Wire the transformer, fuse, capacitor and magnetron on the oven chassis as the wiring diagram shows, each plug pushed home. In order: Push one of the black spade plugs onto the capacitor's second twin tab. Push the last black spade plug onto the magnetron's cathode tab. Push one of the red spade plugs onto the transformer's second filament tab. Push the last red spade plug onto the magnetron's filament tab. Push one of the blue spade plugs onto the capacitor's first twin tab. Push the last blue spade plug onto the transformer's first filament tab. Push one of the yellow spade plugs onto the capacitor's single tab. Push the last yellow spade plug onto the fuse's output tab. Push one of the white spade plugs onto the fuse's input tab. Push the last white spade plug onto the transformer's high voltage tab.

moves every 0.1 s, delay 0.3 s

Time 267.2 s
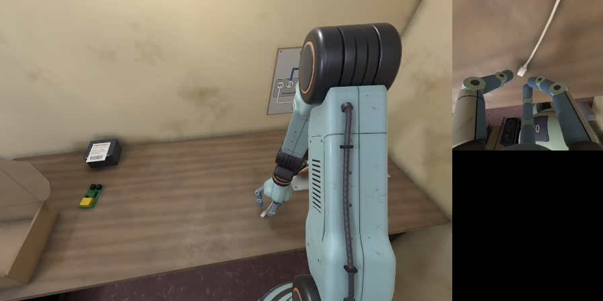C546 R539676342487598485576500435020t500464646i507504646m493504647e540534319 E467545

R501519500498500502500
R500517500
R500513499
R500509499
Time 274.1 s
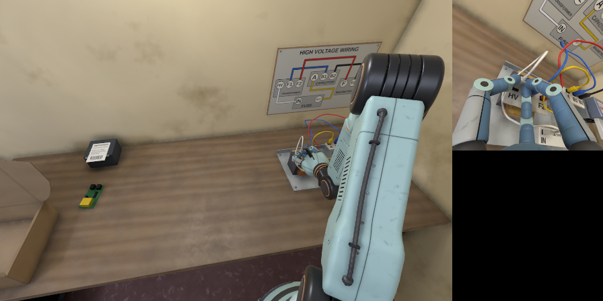C546 R579656394495540592599494508005t500479645i502501645m493501647e567546326 E467545

R500504499t500529483i466480463m540480459
R500505497500500500500t500532479i463479456m542479452
R500504497t500535476i461478450m544477446
hold
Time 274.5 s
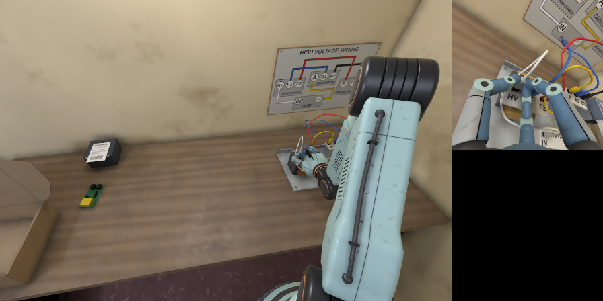C546 R579657395495539592599494508005t500479645i502501645m493501647e568548328 E467545

hold
R500504499499502500500
R500505499499503500500
R500507499499503500500
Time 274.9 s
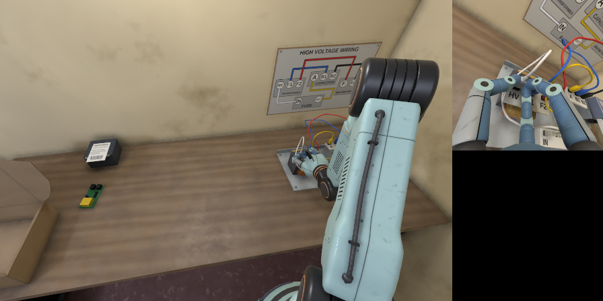C546 R579658395495539592599494508004t500479644i502501645m493501647e569548328 E467545

R500509500499503500500
R500510500
R500510500
R500511500
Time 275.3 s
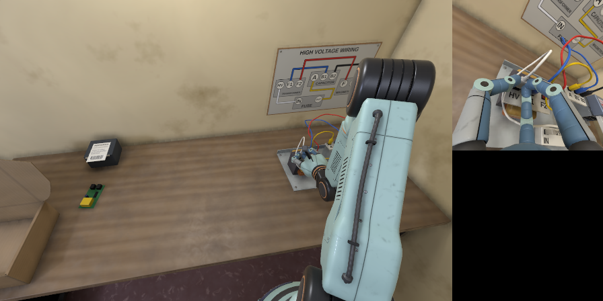C546 R579658395498538592600494505004t500479644i502501645m494501647e567549329 E467545

R500511501
R501512501498501499500
R501511501
R500510501
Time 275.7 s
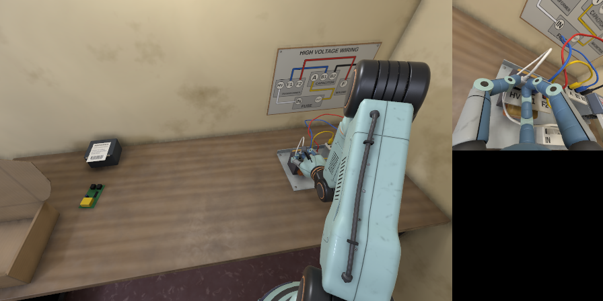C546 R579659395499538593600494504004t500479644i503501645m494501646e568550330 E467545

R501511502
hold
hold
R501511501
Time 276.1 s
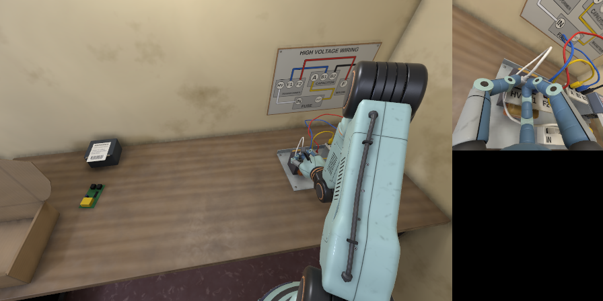C546 R579660395499538593600494503004t500479644i503501645m495501646e567550331 E467545

hold
R501511500
R501510500
R501507500
R501504500499500500500
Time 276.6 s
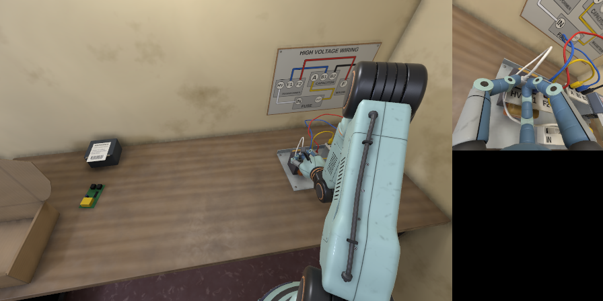C546 R579660395499538593600494503004t500479644i503501645m495501646e568550331 E467545

R501501499500500500500
R501498499
hold
R500499499501500500500i461477450
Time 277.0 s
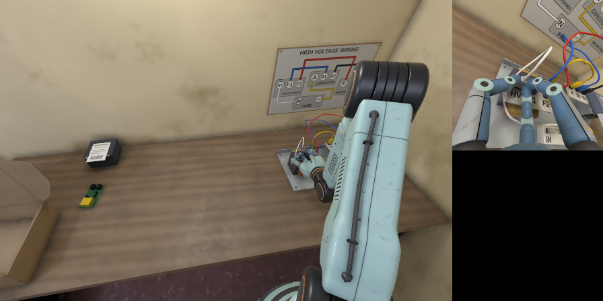C546 R579659394499538593600494504004t500479644i503501645m494501647e567550330 E467545

hold
hold
Rt500519490i471483472m534483468
Rt500484500i505503502m500503500
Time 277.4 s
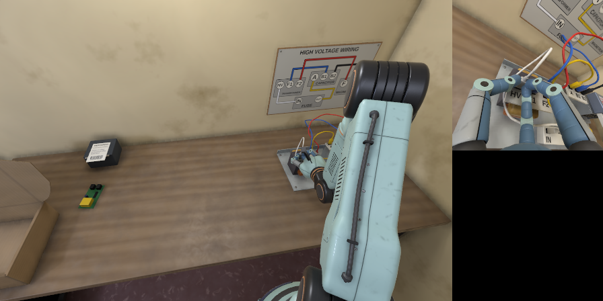C546 R579659394499537593600494504004t500479644i502501645m494501647e567550329 E467545

Rt500479498
R500499499t500479497
Rt500490501m501501499
Rt500502503
Rt500507504
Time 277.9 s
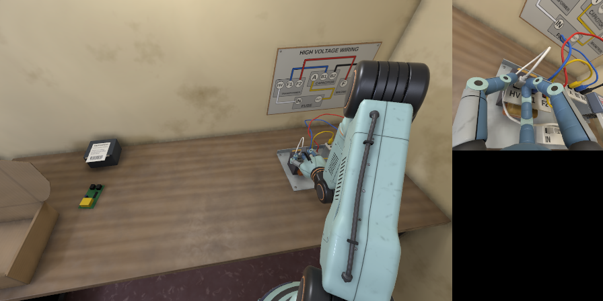C546 R579659394499537593600494503019t500463643i506503646m492504648e567550329 E467545

hold
hold
hold
hold
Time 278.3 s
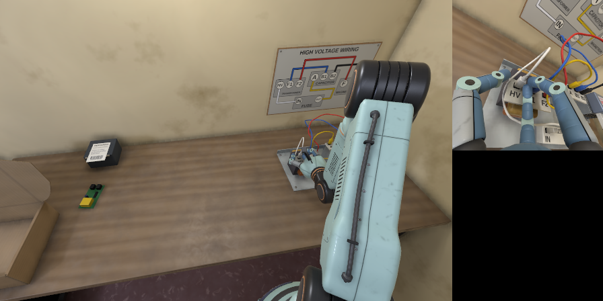C546 R579659394499537593600494503022t500461645i507504647m493504647e567550329 E467545

R501494489
R504486477
R509481467
R516478463
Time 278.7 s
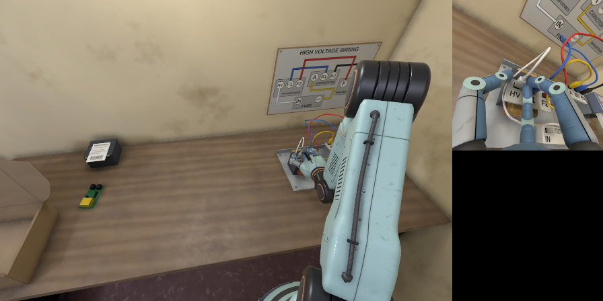C546 R579658392499537593600494503020t500464646i507504647m493504647e568548328 E467545

R525479465
R533481467
R537483470
R538485472
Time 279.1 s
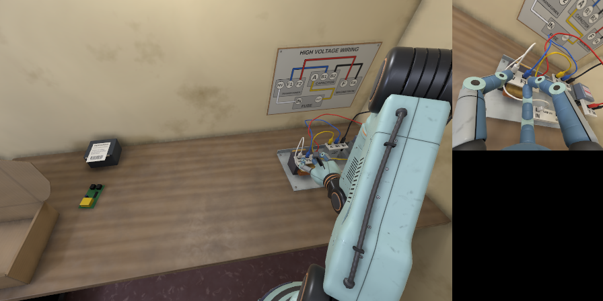C546 R586649377499537593600494503020t500464646i507504647m493504647e574539317 E467545

R533487476
R527489481
R520492486
R515494490
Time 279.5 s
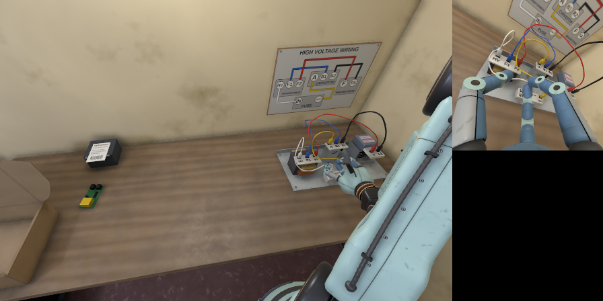C546 R602642365499537593600494504020t500464646i507504647m493504647e583534304 E467545

R508497495
hold
hold
hold
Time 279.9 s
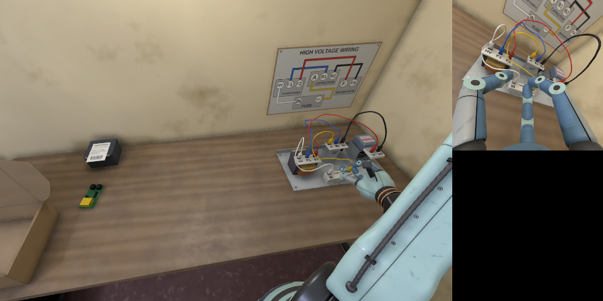C546 R609639360499537593600494503020t500464646i507504647m493504647e586532299 E467545

hold
Rt500502500i522513500m478513500
Rt500490500i532519500m468519500
Rt500478500i539522499m461523499
Rt500467500i537521499m463521499
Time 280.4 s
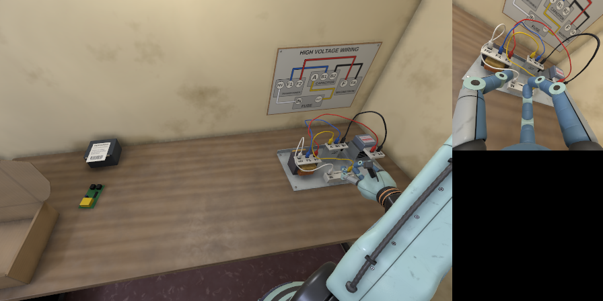C546 R609639360499537593600494503020t500464646i507504647m493504647e586532298 E467545

Rt500464500i535520499m465520499
Rt500476500i524514499m476514499
Rt500488499
hold
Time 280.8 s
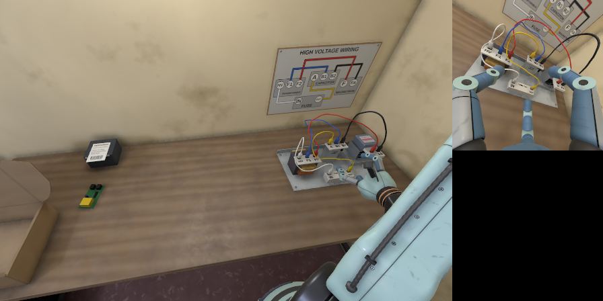C546 R609639360499537593600494503108t500437647i553530648m447530648e586532299 E467545

hold
hold
hold
hold
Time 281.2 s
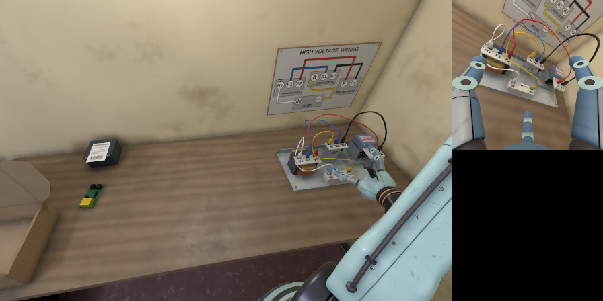C546 R609639360499537593600494503142t500418647i571541646m429541647e586532299 E467545

hold
hold
hold
hold
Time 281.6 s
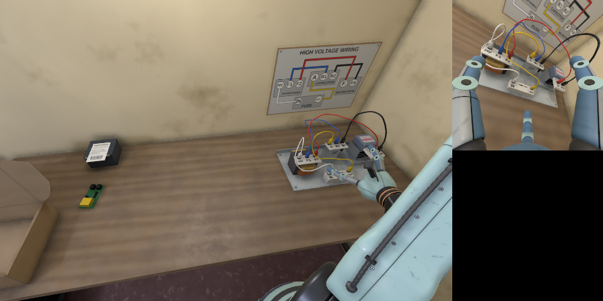C546 R609639360499537593600494503142t500418647i571541646m429541647e586532299 E467545

hold
hold
hold
hold
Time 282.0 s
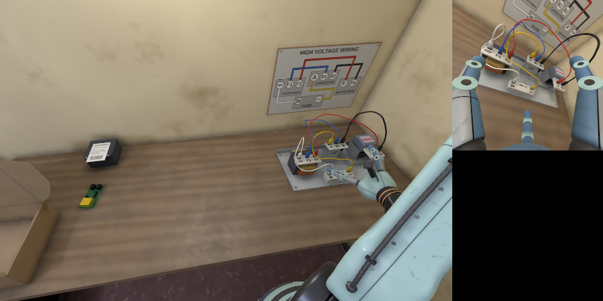C546 R609639360499537593600494503142t500418647i571541646m429541647e586532299 E467545

done
